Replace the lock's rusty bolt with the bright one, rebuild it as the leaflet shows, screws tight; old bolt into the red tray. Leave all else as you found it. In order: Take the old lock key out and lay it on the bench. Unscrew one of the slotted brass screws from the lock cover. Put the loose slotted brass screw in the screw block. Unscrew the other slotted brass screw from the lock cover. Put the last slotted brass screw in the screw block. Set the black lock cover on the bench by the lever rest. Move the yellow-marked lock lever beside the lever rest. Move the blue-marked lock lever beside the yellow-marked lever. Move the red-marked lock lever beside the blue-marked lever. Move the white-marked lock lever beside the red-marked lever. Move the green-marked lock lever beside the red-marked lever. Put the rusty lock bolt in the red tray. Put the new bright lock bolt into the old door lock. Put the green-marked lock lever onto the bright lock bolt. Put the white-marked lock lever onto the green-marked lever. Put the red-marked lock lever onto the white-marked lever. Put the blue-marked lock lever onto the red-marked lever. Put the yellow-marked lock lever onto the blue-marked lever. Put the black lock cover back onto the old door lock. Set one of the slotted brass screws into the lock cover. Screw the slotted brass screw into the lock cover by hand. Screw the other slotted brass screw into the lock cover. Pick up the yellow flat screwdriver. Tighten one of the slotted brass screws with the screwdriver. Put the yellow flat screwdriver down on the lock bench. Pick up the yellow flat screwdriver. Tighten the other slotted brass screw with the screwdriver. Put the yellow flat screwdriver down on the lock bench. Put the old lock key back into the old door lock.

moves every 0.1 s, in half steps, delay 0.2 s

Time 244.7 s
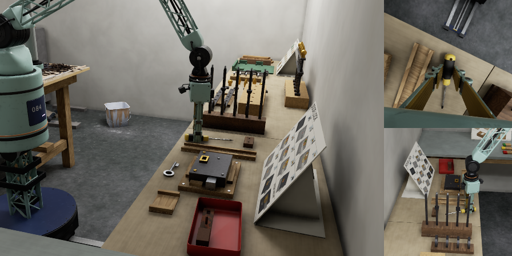C520 R514640608500600500494500600032e444462621

R503492506500506500500
R503486512500510500500
R504492518500514500500
R504502520500518500500
R503510512500512500500
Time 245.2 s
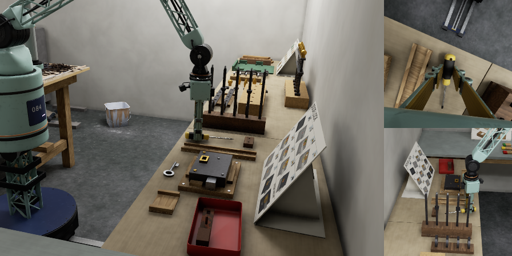C520 R514639610500600500499500600032e443461622

R500508504
R500506500
hold
hold
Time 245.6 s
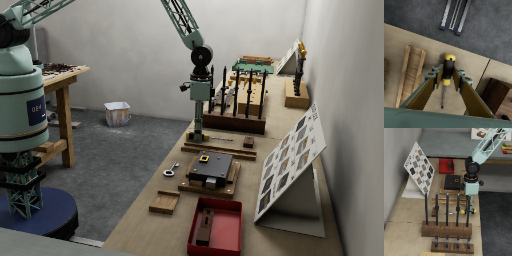C520 R515640612500600500506500600032e444462624

R500500500500502500528
hold
R500500500500500500500
hold
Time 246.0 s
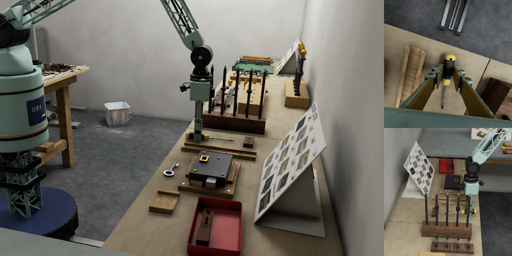C520 R515640612500600500507500600037e444462624

hold
hold
R500498500
R500490500
R500476500
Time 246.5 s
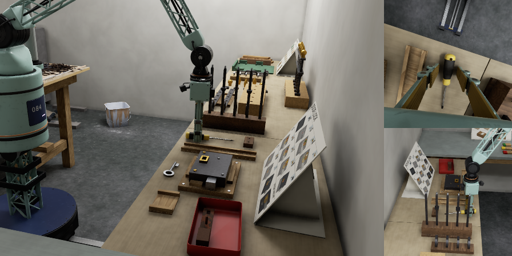C520 R515640612500600500507500600061e444462624

R500452500
R502432500500500498500
R506428499499500492500
R510438499499500488500
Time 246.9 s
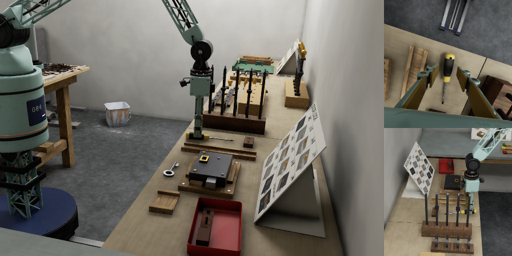C520 R515633612500600500507500600061e442458624

R508470499499500490500
R506500499499500494500
hold
hold
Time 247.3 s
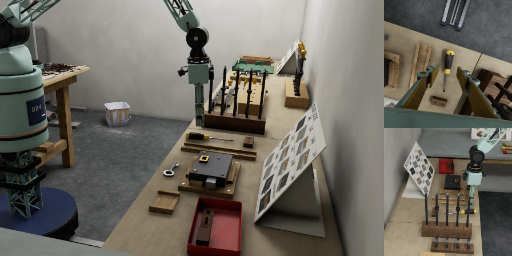C520 R516623612508600499506500600061e435448625

hold
hold
R500504500499500492500
R500506500496498482500
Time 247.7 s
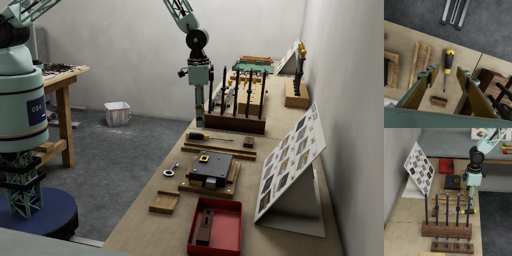C520 R517624612508600499506500600061e436448625

R500510500495498470500
R502512500494498462500
R502514498492498459500
R502512500494496458500
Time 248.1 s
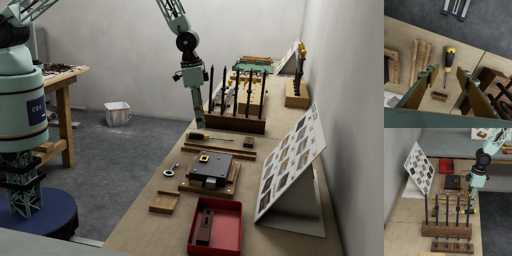C520 R517626612524597497506502600061e433445625

R500512502494496458500
R500514502496498460500
R502514500496498460500
R502516498498498460500
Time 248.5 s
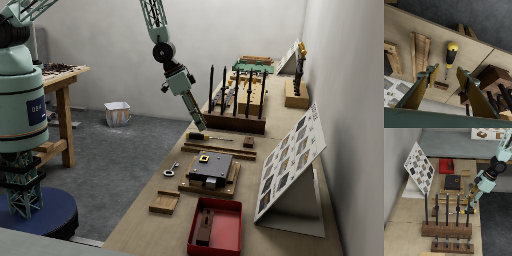C520 R517628612552585493505506600061e433445625

R502516500500498458500
R500516500500498458500
R502516500500500458500
R502514502502500458500
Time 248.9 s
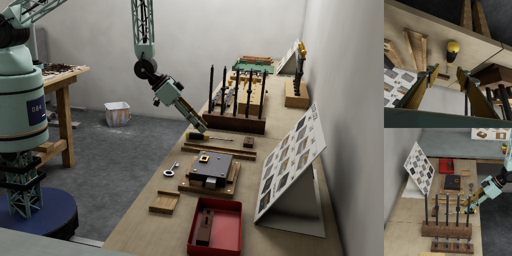C520 R518631612574567492505506600061e440455622

R502516500501500456500
R500516498501500454500
R502514500501498454500
R502514500501498454500
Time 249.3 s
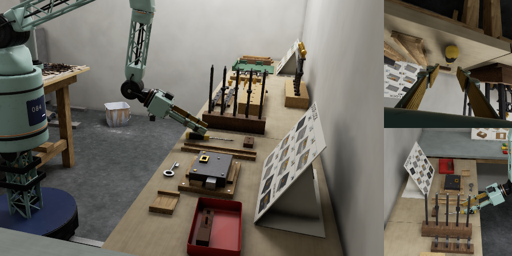C520 R518634612590543492507503600061e450476617

R502518500501500454500
R500524500500500462500
R498528500499500474500
R498528500
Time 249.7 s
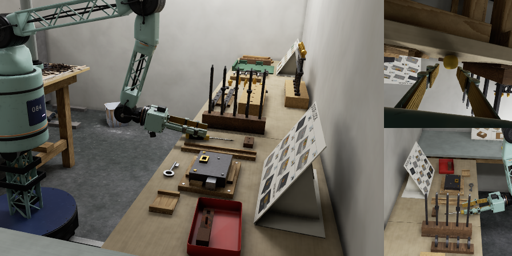C520 R518636612599515493507500600061e460505613

R502528502
R502520500
hold
hold
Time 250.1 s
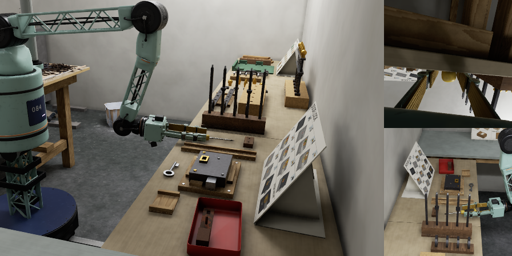C520 R518642612600507493507500600061e463521612

hold
R500502500
hold
hold
hold
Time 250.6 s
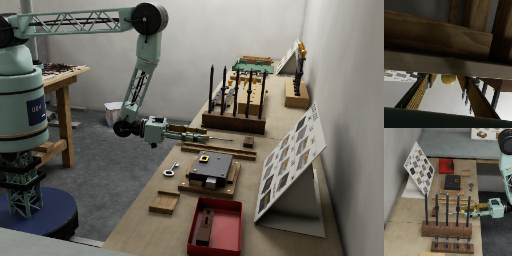C520 R518642612600507493507500600061e463522612

hold
R500500500500500500460
R500500500500500500460
R500500500500500500460
R500500500500500500460
R500500500500500500467
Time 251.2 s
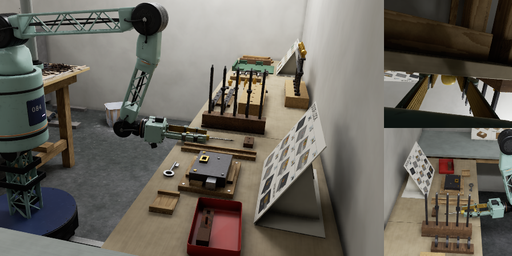C520 R518643612600507493507500600048e463522612

hold
R500492500
R500476500
R500450500500500502500
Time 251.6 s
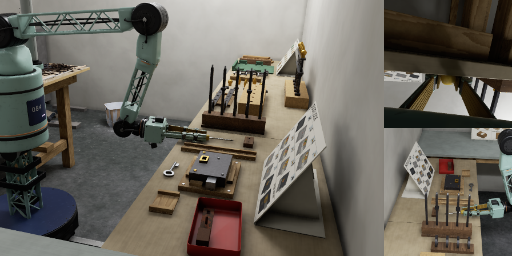C520 R518643612600507493507500600031e463522612

R502422500503500506500
R502406500503500512500
R500416500506500517500
R500430500506500521500
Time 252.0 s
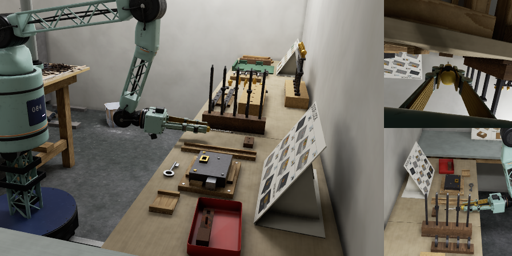C520 R518630612599510493507499600031e461510612

R502434500506502521500
R500436500506502521500
R500438500506502523500
R500440500509504525500
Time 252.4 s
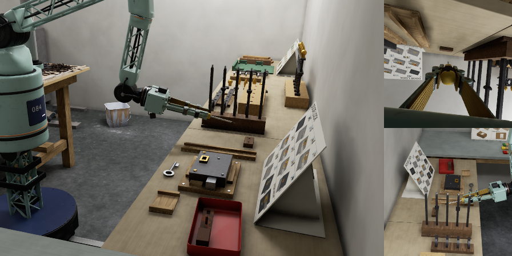C520 R518615612597525493508496600031e452480615

R500440500509504527500
R497438494509506527500
R499438490507506529500
R499438488507506529500
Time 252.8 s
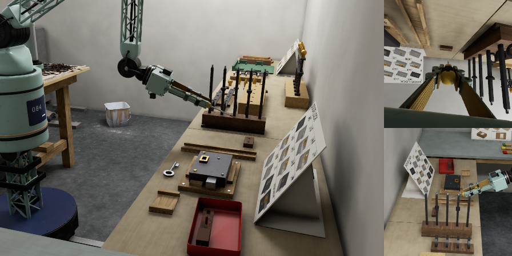C520 R518602612591541493512491599031e438453619

R499446476507508531500
R501458456508510533500
R502470443508512535500
R503480429506512538500
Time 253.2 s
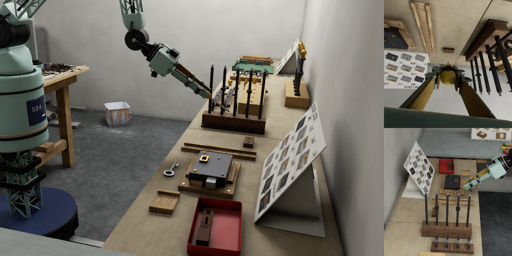C520 R518590608580560491519489597031e418429623

R501492415504514540500
R501500411504516538500
R500502426501516530500
R502502439503512524500
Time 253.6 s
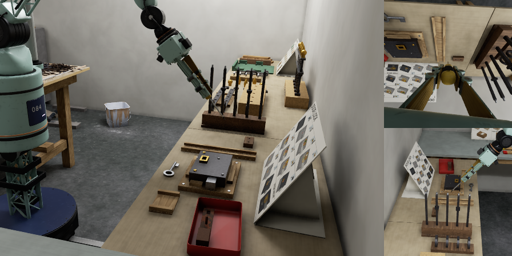C520 R519586591559580488531491595031e408420619

R504502439504510522500
R501504434506512523500
R502506427507516527500
R501506409508520535500
